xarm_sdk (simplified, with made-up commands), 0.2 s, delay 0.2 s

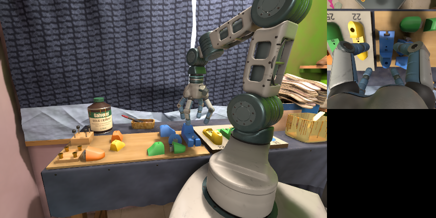R 276 -283 113, 0 -1 -100, 100 -6 0, 90, tips 0 -55 157, 55 0 157, 0 54 157, -54 0 158. Base. Camera 55 339 324, 51 -82 -25, -85 -53 1
arm.set_servo_cartesian([275.7, -282.8, 112.7, 179.8, 0.5, 86.4])
arm.set_gripper_position(477)
arm.move_thumb(0.0, -55.1, 157.1)
arm.move_index(54.7, 0.0, 157.4)
arm.move_middle(0.0, 53.9, 157.5)
arm.move_ring(-53.8, 0.0, 157.6)
base.move(0.0, 0.0, 0.0)

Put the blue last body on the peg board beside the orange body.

arm.set_servo_cartesian([282.6, -264.7, 101.4, 179.8, 0.1, 85.8])
arm.set_gripper_position(482)
arm.move_thumb(0.0, -55.9, 157.8)
arm.move_index(55.3, 0.0, 157.8)
arm.move_middle(0.0, 55.2, 157.5)
arm.move_ring(-54.2, 0.0, 157.7)
base.move(0.2, 0.0, 0.0)
